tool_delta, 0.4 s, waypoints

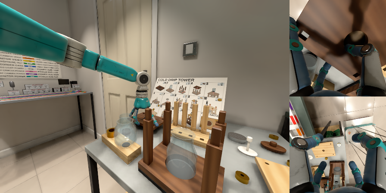R 397 -72 -86, 0 100 1, -100 0 0, 78, tips 0 -46 123, 45 0 123, 0 46 123, -46 0 123. L -13 213 468, 0 100 -1, 65 0 76, 40, tips 0 27 122, 92 0 113, 0 -27 122, -90 0 114. Base. Head 35 10. Camera 257, 0 18 98, 100 0 0

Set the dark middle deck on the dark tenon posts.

R500500500500500500501t500499500i500500500m500500500r500500500 L523533422500500500485t500468481i495500504m500543469r504500504 B500500500
